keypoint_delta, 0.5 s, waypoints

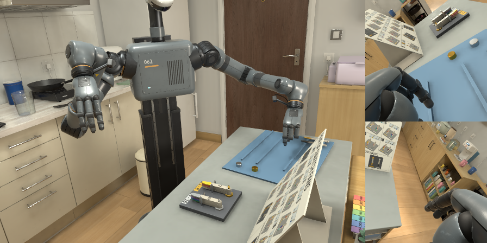R -283 272 807, 0 100 0, 28 0 -96, 96, tips 17 -13 122, 29 106 123, 6 107 125, -18 107 121. L 407 515 1087, -1 100 -2, 39 2 92, 14, tips 17 -25 124, 25 -68 125, 6 -44 75, -13 -40 67. Base. Camera 596, -3 34 94, 100 7 0

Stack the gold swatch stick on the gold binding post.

R500500500t500500500 L667506606506499505499500498t500501500i500500500m500500500r500500500 B500500500
